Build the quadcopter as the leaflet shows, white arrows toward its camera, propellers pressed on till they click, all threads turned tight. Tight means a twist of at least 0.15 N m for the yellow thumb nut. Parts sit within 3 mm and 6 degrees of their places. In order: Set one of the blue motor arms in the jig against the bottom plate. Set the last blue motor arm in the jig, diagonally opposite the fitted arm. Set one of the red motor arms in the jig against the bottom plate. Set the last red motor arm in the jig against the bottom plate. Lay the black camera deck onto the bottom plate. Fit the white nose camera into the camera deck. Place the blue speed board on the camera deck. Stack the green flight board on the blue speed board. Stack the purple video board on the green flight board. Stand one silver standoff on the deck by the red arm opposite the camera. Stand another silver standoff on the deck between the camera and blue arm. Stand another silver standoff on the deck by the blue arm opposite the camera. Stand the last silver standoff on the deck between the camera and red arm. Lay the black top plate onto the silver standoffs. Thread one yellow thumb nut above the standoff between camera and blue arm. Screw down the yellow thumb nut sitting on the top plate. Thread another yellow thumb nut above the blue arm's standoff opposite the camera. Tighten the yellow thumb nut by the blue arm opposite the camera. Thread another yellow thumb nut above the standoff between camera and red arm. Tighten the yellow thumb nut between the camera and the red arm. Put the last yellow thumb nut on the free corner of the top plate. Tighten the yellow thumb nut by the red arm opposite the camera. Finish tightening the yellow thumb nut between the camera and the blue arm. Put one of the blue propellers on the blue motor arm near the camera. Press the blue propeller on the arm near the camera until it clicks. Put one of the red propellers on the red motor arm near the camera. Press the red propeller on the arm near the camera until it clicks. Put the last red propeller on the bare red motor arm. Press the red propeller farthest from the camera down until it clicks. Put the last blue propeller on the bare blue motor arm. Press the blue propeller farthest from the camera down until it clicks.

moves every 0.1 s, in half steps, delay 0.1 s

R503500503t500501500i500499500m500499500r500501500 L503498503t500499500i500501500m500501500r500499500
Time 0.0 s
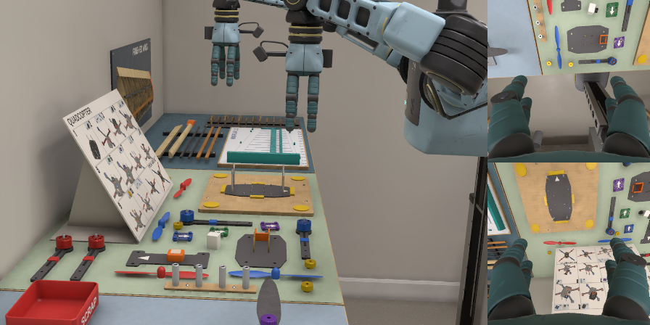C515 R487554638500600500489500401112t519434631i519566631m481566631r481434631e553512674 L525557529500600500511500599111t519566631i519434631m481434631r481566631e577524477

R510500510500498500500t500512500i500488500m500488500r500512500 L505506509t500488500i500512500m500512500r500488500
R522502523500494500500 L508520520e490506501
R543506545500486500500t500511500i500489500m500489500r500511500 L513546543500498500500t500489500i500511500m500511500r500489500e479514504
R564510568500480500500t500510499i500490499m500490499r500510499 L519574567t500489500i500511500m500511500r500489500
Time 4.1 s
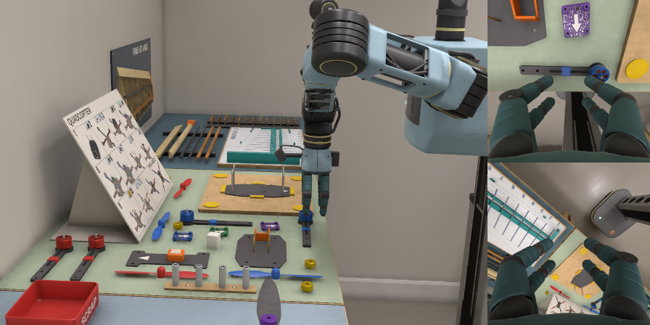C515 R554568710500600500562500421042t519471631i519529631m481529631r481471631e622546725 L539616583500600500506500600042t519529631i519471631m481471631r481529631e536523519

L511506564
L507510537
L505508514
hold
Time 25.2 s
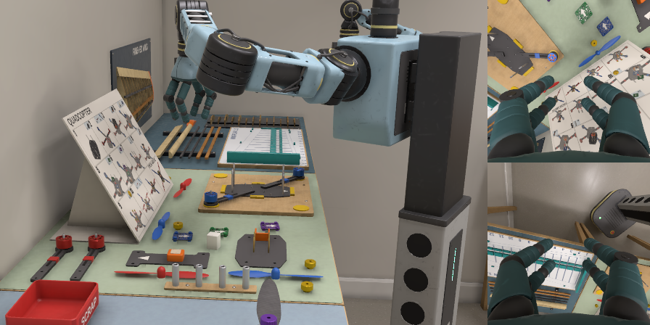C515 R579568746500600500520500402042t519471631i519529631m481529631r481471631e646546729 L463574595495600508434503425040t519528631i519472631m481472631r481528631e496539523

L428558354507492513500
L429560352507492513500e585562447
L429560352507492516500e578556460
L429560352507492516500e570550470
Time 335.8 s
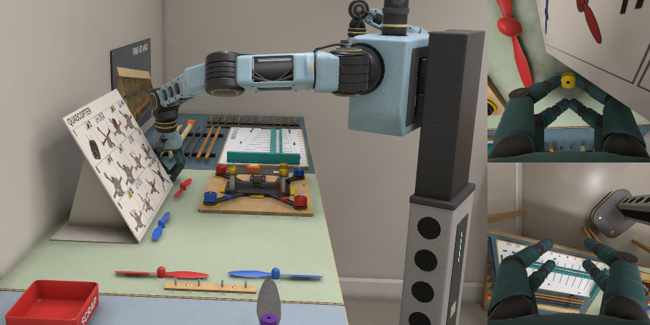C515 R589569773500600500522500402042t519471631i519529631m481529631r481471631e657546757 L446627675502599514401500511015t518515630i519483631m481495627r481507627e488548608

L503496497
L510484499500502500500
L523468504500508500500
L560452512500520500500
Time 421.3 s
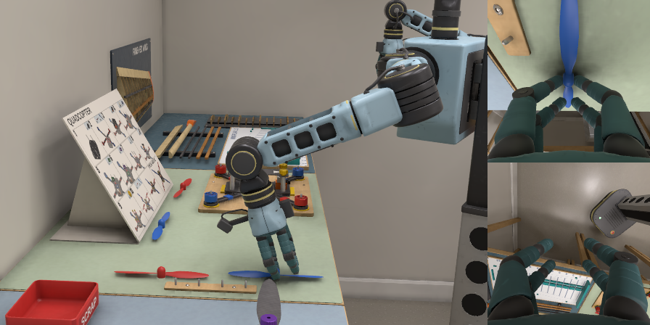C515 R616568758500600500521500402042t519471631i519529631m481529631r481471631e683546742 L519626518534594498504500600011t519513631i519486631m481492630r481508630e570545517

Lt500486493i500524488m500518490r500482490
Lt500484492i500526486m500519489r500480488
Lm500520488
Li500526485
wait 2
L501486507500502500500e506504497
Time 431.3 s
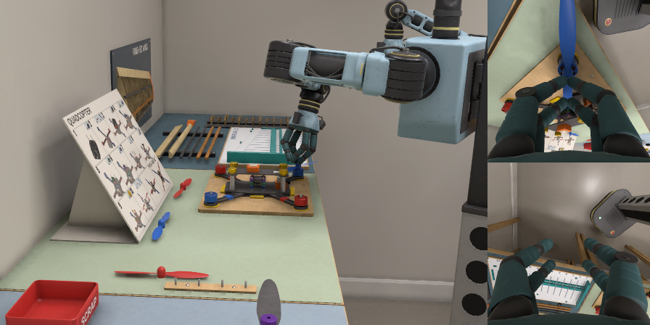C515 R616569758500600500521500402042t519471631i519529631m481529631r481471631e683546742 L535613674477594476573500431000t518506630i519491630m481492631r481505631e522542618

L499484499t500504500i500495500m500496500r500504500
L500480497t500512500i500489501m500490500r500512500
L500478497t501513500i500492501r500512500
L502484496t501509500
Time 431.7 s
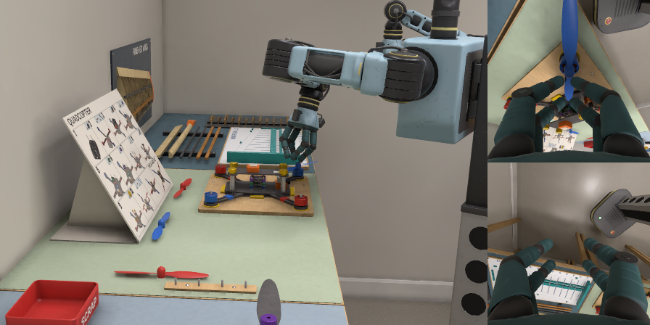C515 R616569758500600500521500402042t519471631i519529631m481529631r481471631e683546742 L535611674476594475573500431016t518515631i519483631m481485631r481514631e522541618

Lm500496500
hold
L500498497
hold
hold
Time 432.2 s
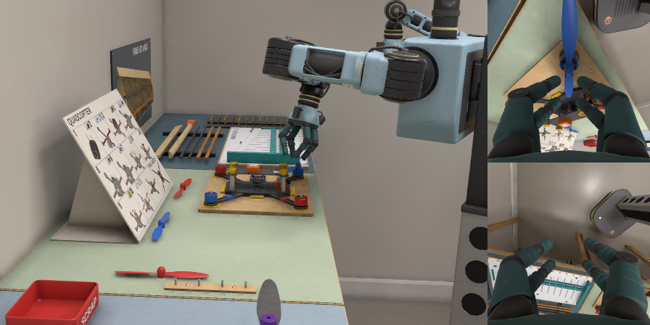C515 R616569758500600500521500402042t519471631i519529631m481529631r481471631e683546742 L535610674476594475573500432021t518519631i519481631m481481631r481519631e522540618

L497484491500494500500t500502501i500498500m500498500r500502500
L492472480500484500500
L477462453500456500500
L461464424500426500500
L448474398500400500500
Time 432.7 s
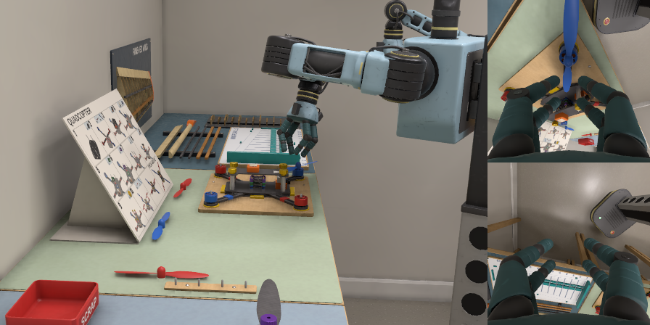C515 R616569758500600500521500402042t519471631i519529631m481529631r481471631e683546742 L533605670480594472582500443024t518521632i519480631m481479631r481520631e519538612

L438488382500384500500
L436498374499376499500
L436504371499374499500
L436506368497372500500e493510355
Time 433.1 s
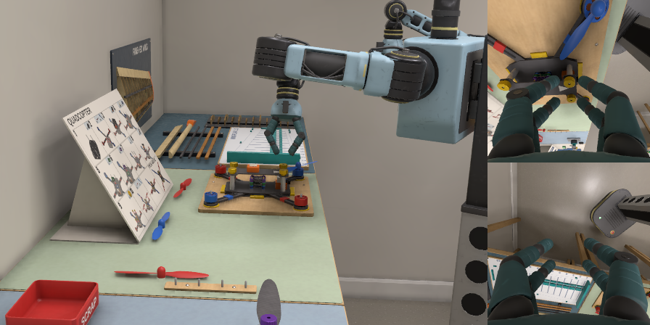C515 R616569758500600500521500402042t519471631i519529631m481529631r481471631e683546742 L523603651501594467600500504025t518521632i519480631m481479631r481521631e514539591

L436506368497372500500e507506350
L436506368497372500500e521504351
L437506367500374500500
L437506367500374500500
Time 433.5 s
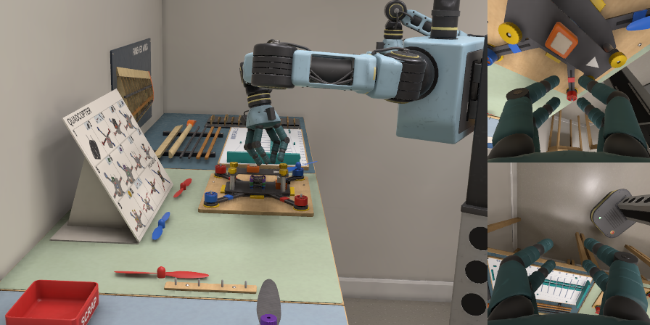C515 R616569758500600500521500402042t519471631i519529631m481529631r481471631e683546742 L512604630524594476571500570025t518521632i519480631m481479631r481521631e516540566

L439506368497374500500
L439506368497374500500
L440506367497376500500
L442506368499376501500
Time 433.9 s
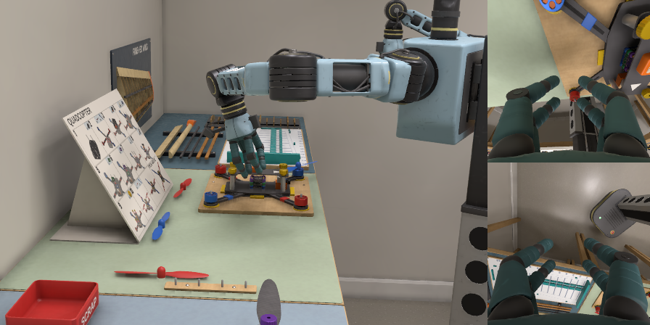C515 R616568758500600500521500402042t519471631i519529631m481529631r481471631e683546742 L502605609534594498506500600025t518521632i519480631m481479631r481521631e527544544

L442506368499376501500
L443506370500374500500
L443506370499374499500
L443506370499376499500
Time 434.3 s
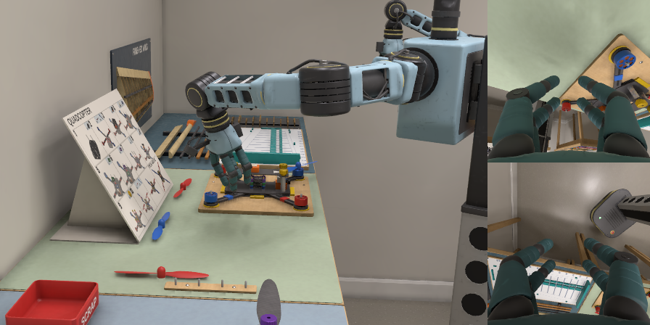C515 R616568758500600500521500402042t519471631i519529631m481529631r481471631e683546742 L492606587527594522438499578025t518521632i519480631m481479631r481521631e540546530

L442506371497376500500
L443506372499376501500e563512465
L444506374499374501500e560514471
L444506374499374501500e552510476
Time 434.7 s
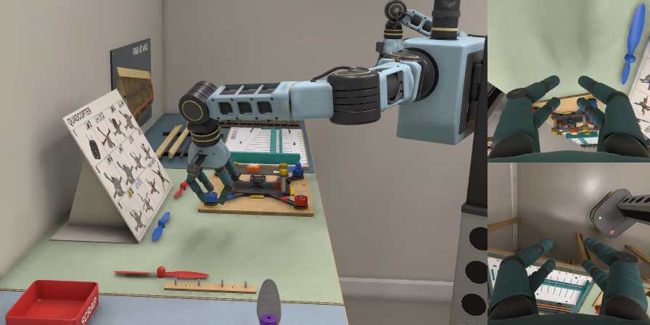C515 R616568758500600500521500402042t519471631i519529631m481529631r481471631e683546742 L481608566507594534402500518025t518521632i519480631m481479631r481521631e551548523

L444506374499374501500e542508483
L443506375497374500500e526504489
L441506377497374500500e514504495
L443506378499374501500
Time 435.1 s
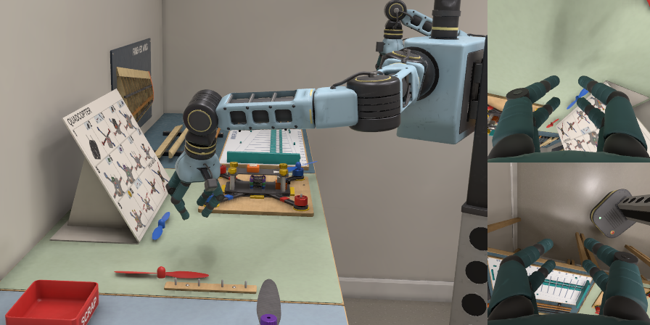C515 R616568758500600500521500402042t519471631i519529631m481529631r481471631e683546742 L471609545483594530415501447025t518521632i519480631m481479631r481521631e556549521

L441508379499376501500
L445518387497384503500
L451530401497396503500
L464540430497426503500
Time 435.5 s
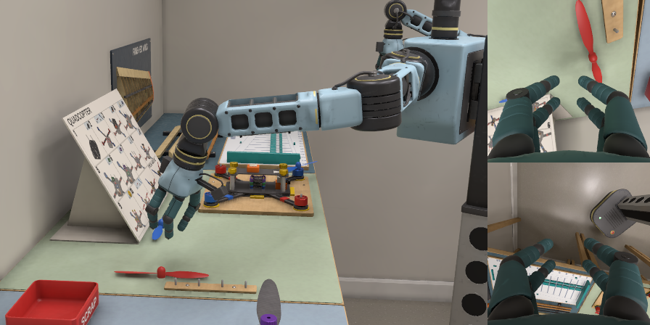C515 R616568758500600500521500402042t519471631i519529631m481529631r481471631e683546742 L461611525468594511469501405025t518521632i519480631m481479631r481521631e554548522

L479540460499456501500
L491528484499480501500
hold
hold
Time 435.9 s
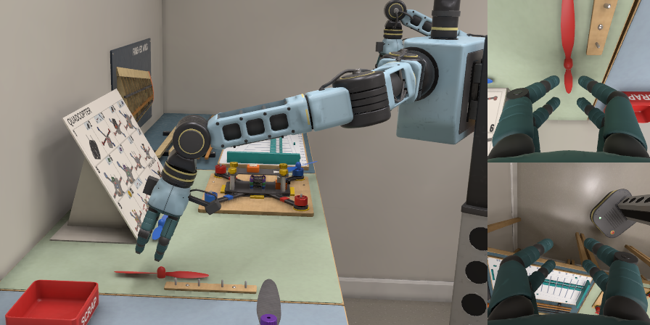C515 R616568758500600500521500402042t519471631i519529631m481529631r481471631e683546742 L457617517466594502496501400025t518521632i519480631m481479631r481521631e550548524

L501500501
hold
hold
hold
hold
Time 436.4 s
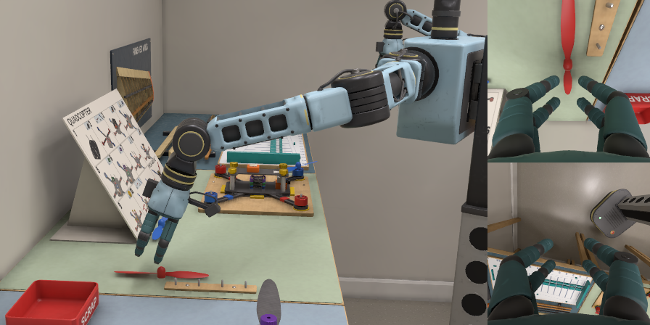C515 R616568758500600500521500402042t519471631i519529631m481529631r481471631e683546742 L457618517466594502496500400025t518521632i519480631m481479631r481521631e550548524

L503500503
L504500504
hold
hold
hold
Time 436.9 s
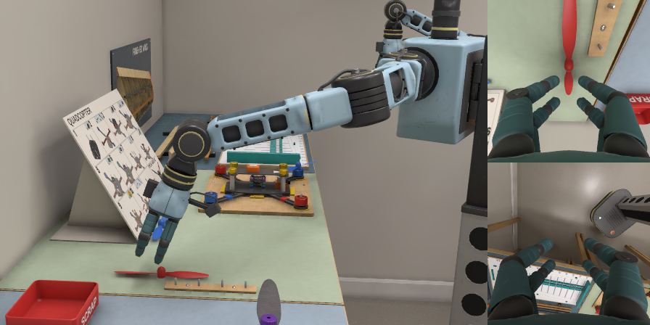C515 R616568758500600500521500402042t519471631i519529631m481529631r481471631e683546742 L457618518466594502496500400025t518521632i519480631m481479631r481521631e550548524

L501508501
L500520500
L500534500
L501538499
L503534500
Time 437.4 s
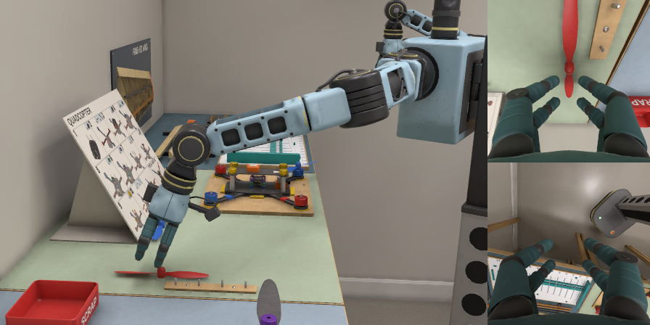C515 R616568758500600500521500402042t519471631i519529631m481529631r481471631e683546742 L457622518466594502495500400025t518521632i519480631m481479631r481521631e549548525

L503526500
hold
hold
hold
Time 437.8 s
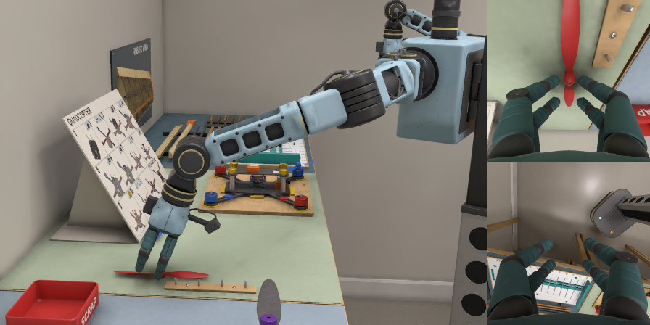C515 R616568758500600500521500402042t519471631i519529631m481529631r481471631e683546742 L457626518466594502496500400025t518521632i519480631m481479631r481521631e547548525

L503500500
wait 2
Lt500494500i500505500m500506500r500490500
hold
Lt500494500i500505500r500495500
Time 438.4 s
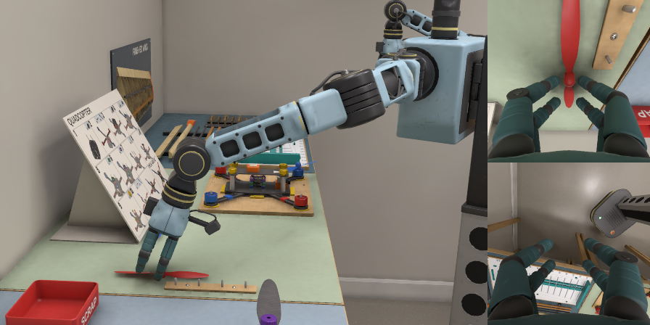C515 R616568758500600500521500402042t519471631i519529631m481529631r481471631e683546742 L457626518466594502495500400018t518517632i519482631m481482631r481515631e547548525

Lt500494500i500505500m500506500r500496500
Li500505500m500505500
Lt500496498i500505498m500505498r500495498
Lt500490495i500516493m500514493r500486493
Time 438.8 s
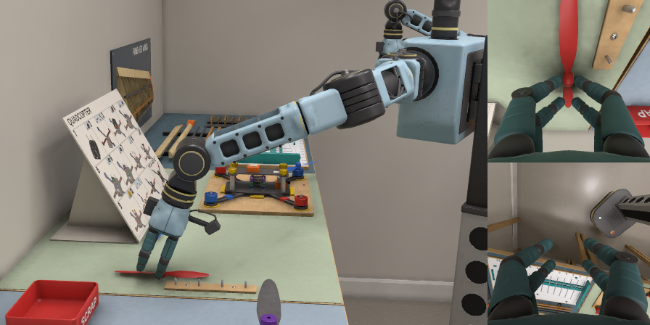C515 R616568758500600500521500402042t519471631i519529631m481529631r481471631e683546742 L457626518466594502495500400012t518513632i519485632m481488631r481511631e547548525

Lt500484492i500524487m500521488r500478488
Li500524488
Lt500483492i500526486m500518490r500481490
Lt500483491i500527485m500519489r500481489
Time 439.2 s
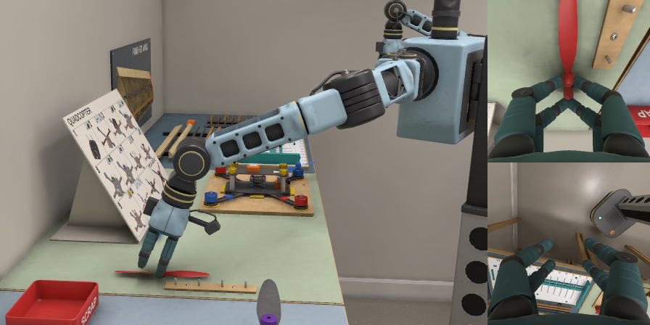C515 R616568758500600500521500402042t519471631i519529631m481529631r481471631e683546742 L457626518466594502495500400009t518512631i519486631m481494628r481504628e547548525

hold
hold
L507486504500506500500
L514474512500518500500
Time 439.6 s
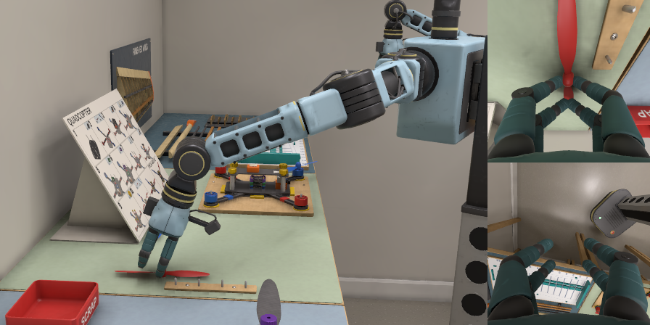C515 R616568758500600500521500402042t519471631i519529631m481529631r481471631e683546742 L457626518466594502495500400009t518511630i519486631m481494628r481504628e548548525

L532466533500546500500e537506481
L553468557500574500500e553508475
L570474577500600500500e559508475
L581480589501616499500e553510480
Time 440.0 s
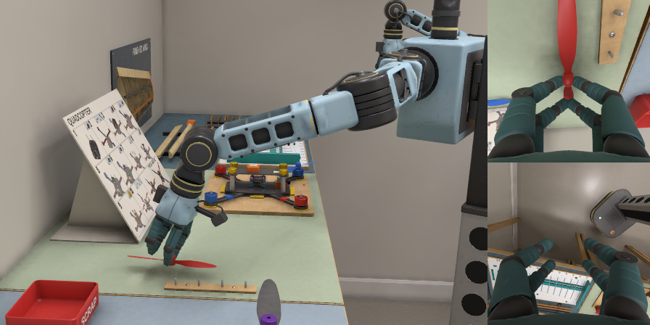C515 R616568758500600500521500402042t519471631i519529631m481529631r481471631e683546742 L464621526469594513461499408009t518511630i519486631m481494628r481504628e555549521

L583482594501626499500e537508487
L586484597501628499500e527508491
L586484597503628500500e514504495
L588486599501628499500e504504499
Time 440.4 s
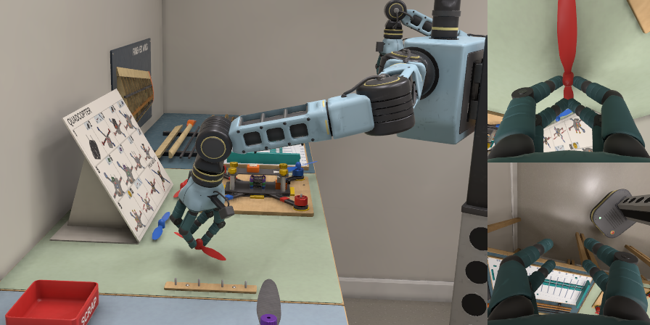C515 R616568758500600500521500402042t519471631i519529631m481529631r481471631e683546742 L478618542485594530410499456009t518511630i519486631m481494628r481504628e561550519

L586486600503628497500e491500503
L586486600503630497500e483496505
L586486600503630497500e479494506
L586486600501628499500e473496509
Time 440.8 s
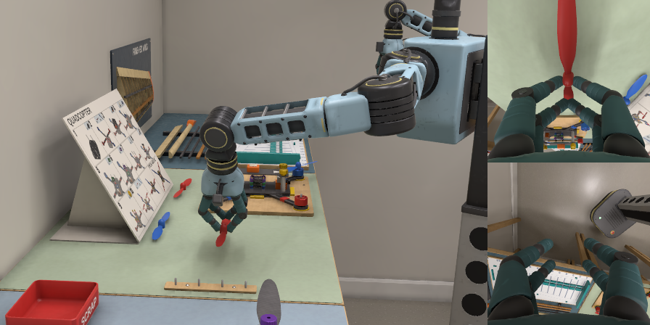C515 R616568758500600500521500402042t519471631i519529631m481529631r481471631e683546742 L493616558509594532404500527009t518511630i519486631m481494628r481504628e560550520

L586486600501628499500
L588486602500628497500
L588486602500628497500
L588486602500628497500
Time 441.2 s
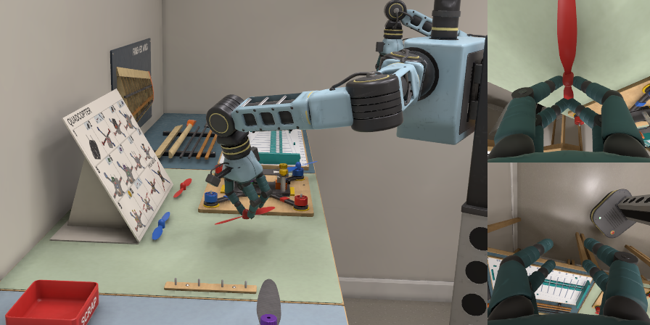C515 R616568758500600500521500402042t519471631i519529631m481529631r481471631e683546742 L507614575528594517446501584009t518511630i519486631m481494628r481504628e553548522

L589486603502628496500
L589486603502628496500t500484493i500528484
L592486603500628497500
L590488602501626499500e403490575
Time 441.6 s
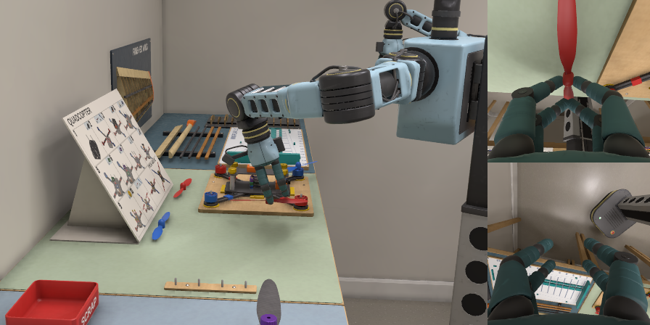C515 R616568758500600500521500402042t519471631i519529631m481529631r481471631e683546742 L521612591533594493517501599009t518512630i519486631m481494628r481504628e541547530

L588490596501622499500e403486589
L579494587501610499500e409486599
L562504566501584499500e431490587
L543514542501556499500e453498564
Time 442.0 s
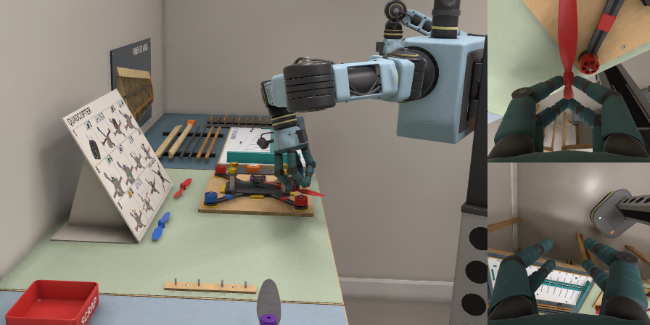C515 R616569758500600500521500402042t519471631i519529631m481529631r481471631e683546742 L535611607521594473575502566009t518512630i519487631m481494628r481504628e526545545

L525514521501530499500e475500537
L513508507
hold
L501500499501500499500
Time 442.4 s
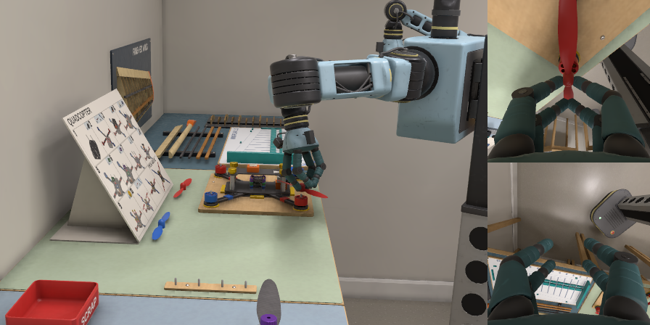C515 R616568758500600500521500402042t519471631i519529631m481529631r481471631e683546742 L537613608519594472581501559009t518512630i519487631m481494628r481504628e523545549

hold
hold
L500502500
L500504500
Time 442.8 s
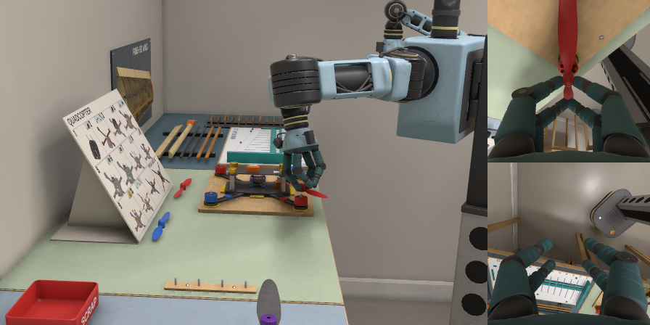C515 R616569758500600500521500402042t519471631i519529631m481529631r481471631e683546742 L537613609520594472580501559009t518512630i519487631m481494628r481504628e523545549

L500504500
L499504499
L500508497
L501514499
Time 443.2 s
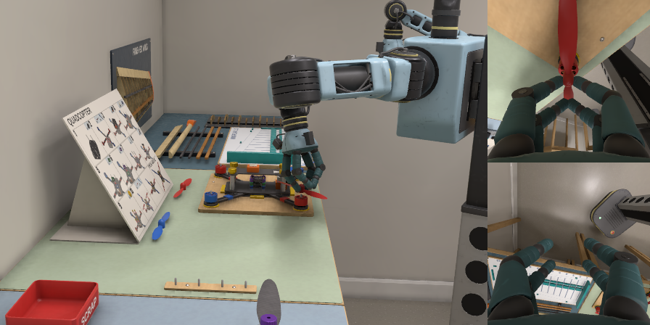C515 R616568758500600500521500402042t519471631i519529631m481529631r481471631e683546742 L537614609520594472580501559009t518512630i519487631m481494628r481504628e523545549

L501516499
L501512499
L501508499499500501500
hold
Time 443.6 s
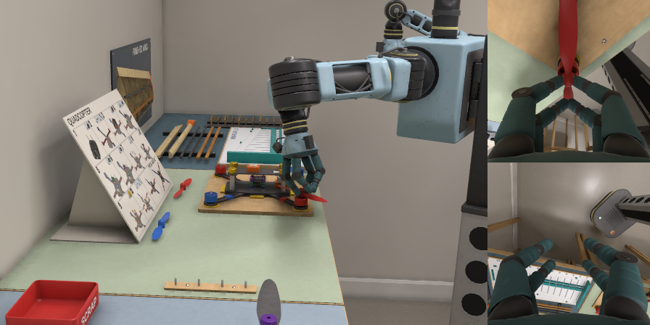C515 R616568758500600500521500402042t519471631i519529631m481529631r481471631e683546742 L537616609520594472580501559009t518512630i519487630m481494628r481504628e523546550

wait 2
Lt500488495i500522489m500514492r500486492
Lt500496499i500508497m500505498r500495498
L500498500t500501500i500499500m500499500r500501500
Lt500503500i500497500m500497500r500503500
Lt500504500i500496500m500496500r500504500
hold
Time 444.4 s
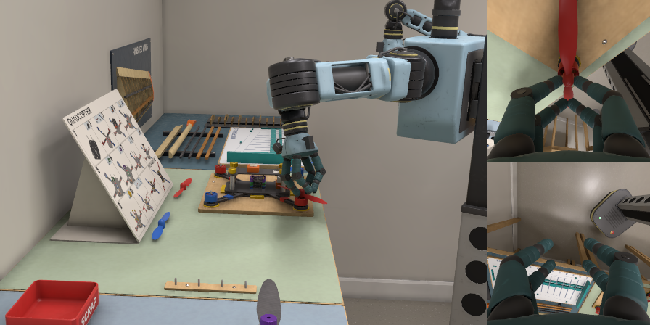C515 R616569758500600500521500402042t519471631i519529631m481529631r481471631e683546742 L537616609520594471580501559014t518514631i519484631m481491628r481507628e522546550

Lm500497500r500504500
Lt500501500m500495501r500507501
Lt500501500m500494502r500508502
Lt500501500r500507502
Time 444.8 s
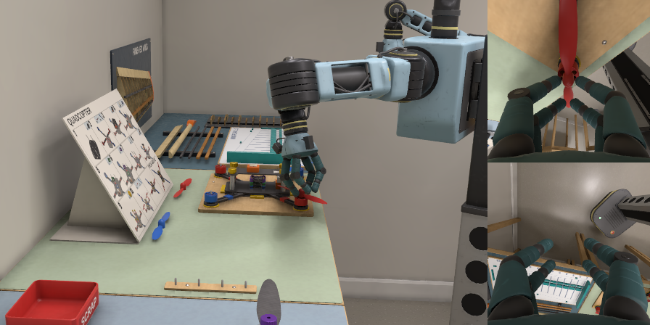C515 R616568758500600500521500402042t519471631i519529631m481529631r481471631e683546742 L537616609520594471580501559019t518517631i519482631m481487629r481512629e522546550

L502496496t500501500m500496502r500505502
L502490496t500501500m500497501
L501482499
L501478499
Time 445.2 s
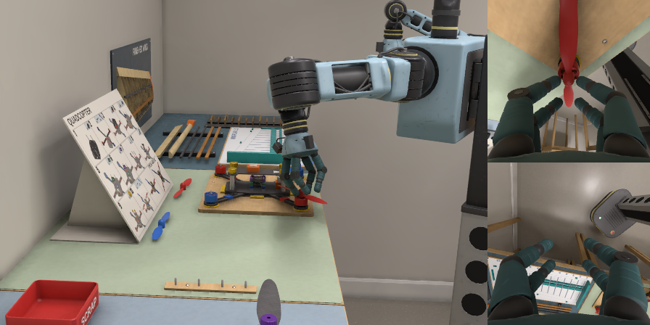C515 R616569758500600500521500402042t519471631i519529631m481529631r481471631e683546742 L537615608520594471580501559020t518518631i519482631m481483631r481517631e523545550

L501476499r500501500
L501482499
hold
hold
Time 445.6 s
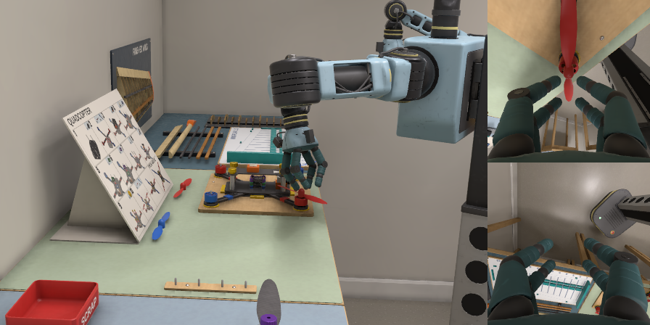C515 R616568758500600500521500402042t519471631i519529631m481529631r481471631e683546742 L537612609519594471580501559020t518518631i519482631m481482631r481518631e523545549

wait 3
L502500496
hold
hold
L500500497
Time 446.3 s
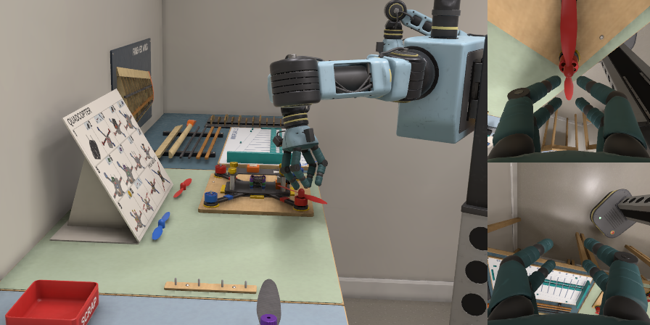C515 R616568758500600500521500402042t519471631i519529631m481529631r481471631e683546742 L537612608520594471580501559020t518518631i519482631m481482631r481518631e523545549

hold
hold
L499500499501498499500t500495500i500504500m500504500r500495500
L499498499503498497500
Li500504500m500504500
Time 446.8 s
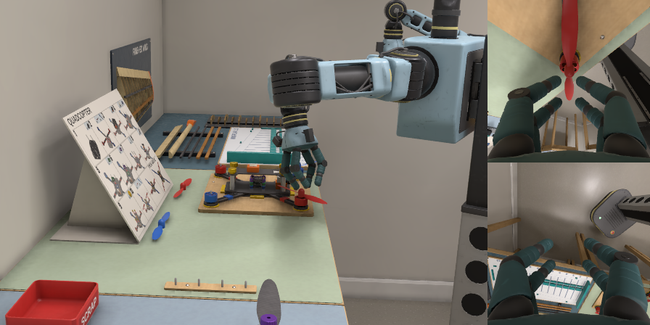C515 R616569758500600500521500402042t519471631i519529631m481529631r481471631e683546742 L536612608520594472580501560015t518515631i519484631m481484631r481516631e523545549

Lt500495500i500504500m500504500r500495500
L501500499t500495500i500504500m500504500r500495500
L501502499i500504500m500504500r500495500
L501508499t500495500i500504500m500504500r500495500
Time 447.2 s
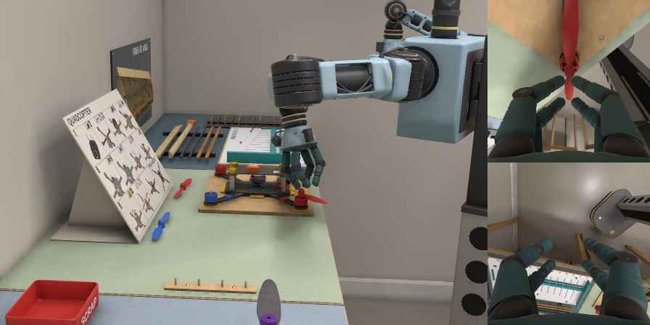C515 R616568758500600500521500402042t519471631i519529631m481529631r481471631e683546742 L536612608521594473580500560005t518510631i519488631m481488631r481510631e523545549

L501512499t500495500i500504500m500504500r500495500
L501514499t500495500i500504500m500504500r500495500
L500516497t500501500i500504500m500504500
L500518497i500499500m500504500
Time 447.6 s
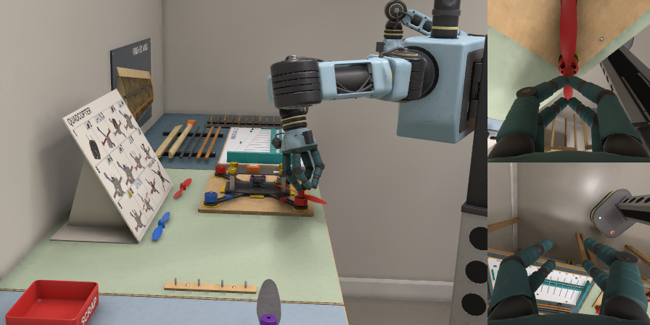C515 R616569758500600500521500402042t519471631i519529631m481529631r481471631e683546742 L537613609521594473580500560000t518506631i519491631m481492631r481506631e523545549

L499520496t501495498i500509496m500508497r500492496
hold
Lm500507496
hold
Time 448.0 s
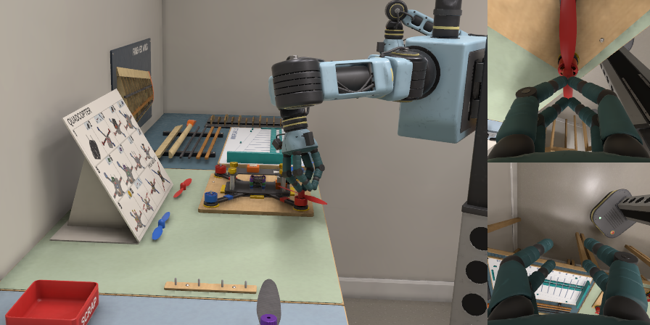C515 R616569758500600500521500402042t519471631i519529631m481529631r481471631e683546742 L537614609520594473580500560000t518506630i519491630m481493631r481505631e523545549

hold
L499508496t500497499i500504498m500503498r500496498
L499500496t500500499i500501500m500500501r500501500
L499492496t500502500i500498500m500498500r500503500
L499484496t500505500i500496500m500496500r500504500
L500480497t500511501i500488500m500490500r500512500
